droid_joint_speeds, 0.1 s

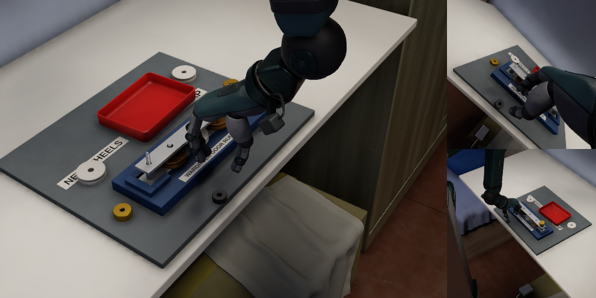R joints 54 73 119 -51 5, 322 -329 74, 7 0 -100, 53 -85 4, 38, tips 15 20 124, 23 73 125, 6 74 125. Torso joints 937. Base. Camera 600 249 639, -34 -68 -65, -88 47 -3

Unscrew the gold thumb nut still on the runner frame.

[0.33, -0.19, 0.08, 0.02, 0.39, 0.60, 0.000, 0.000, 0.000, 0.000, 0.000, 0.000, 0.000, 0.000, 0.000, 0.000, 0.000, 0.000, 0.00]
